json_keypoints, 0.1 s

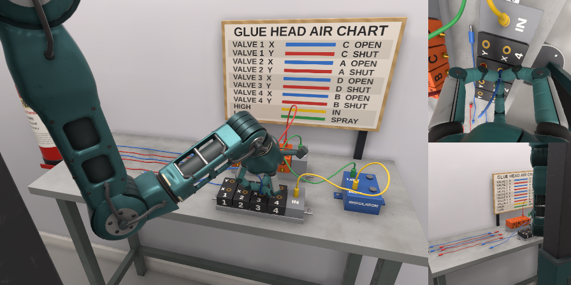R 398 -198 63, 18 0 -98, -96 22 -17, 7, tips 0 -11 136, 10 6 136, -11 6 136. Base. Camera -189 -326 534, 80 35 -48, 37 -93 -5
{"arm": {"points": [377.2, -198.7, 180.6, 411.4, -201.1, 64.8, 385.0, -195.1, 60.2], "thumb": [0.0, -11.1, 135.7], "index": [10.4, 6.0, 136.1], "middle": [-11.1, 6.4, 136.1]}, "base": [0.0, 0.0, 0.000]}

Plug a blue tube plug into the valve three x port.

{"arm": {"points": [378.5, -199.1, 169.7, 408.7, -200.2, 53.1, 389.5, -195.9, 49.8], "thumb": [0.0, 0.9, 126.7], "index": [-6.6, -4.0, 122.1], "middle": [5.9, -3.6, 122.1]}}
